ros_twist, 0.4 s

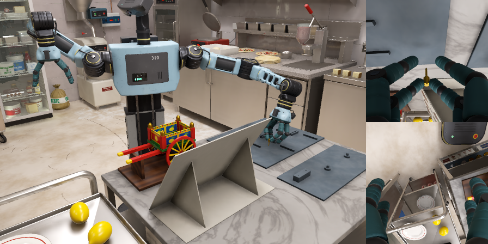R 264 -394 365, 0 0 -100, 0 100 0, 112, tips 19 -66 131, 19 66 131, -19 66 131, -19 -66 131. L 500 445 98, 12 -36 -93, 95 31 1, 22, tips 19 19 131, 19 -19 131, -19 -11 131, -19 11 131. Base. Camera 1523 -227 645, -90 25 -37, 28 96 -2

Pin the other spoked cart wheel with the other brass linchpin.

right_twist: {linear: {x: 0.000, y: 0.000, z: 0.000}, angular: {x: 0.00, y: 0.00, z: 0.00}}
right_gripper: {position: 0.112}
right_thumb: {thumb_x: 0.000, thumb_y: 0.000, thumb_z: 0.000}
right_index: {index_x: 0.000, index_y: 0.000, index_z: 0.000}
right_middle: {middle_x: 0.000, middle_y: 0.000, middle_z: 0.000}
right_ring: {ring_x: 0.000, ring_y: 0.000, ring_z: 0.000}
left_twist: {linear: {x: -0.037, y: -0.027, z: 0.003}, angular: {x: -0.01, y: 0.00, z: -0.71}}
left_gripper: {position: 0.022}
left_thumb: {thumb_x: 0.000, thumb_y: 0.000, thumb_z: 0.000}
left_index: {index_x: 0.000, index_y: 0.000, index_z: 0.000}
left_middle: {middle_x: 0.000, middle_y: 0.000, middle_z: 0.000}
left_ring: {ring_x: 0.000, ring_y: 0.000, ring_z: 0.000}
cmd_vel: {linear: {x: 0.000, y: 0.000}, angular: {z: 0.000}}
